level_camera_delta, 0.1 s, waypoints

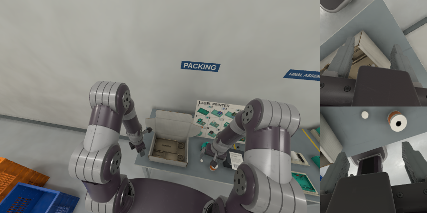R 294 712 274, -1 100 0, 94 1 -35, 89. L -125 702 323, 0 100 0, -53 0 85, 61. Base. Camera 864, 0 71 71, 100 0 0

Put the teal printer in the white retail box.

R578496467499573499504 L500500500500500500500 B500500500
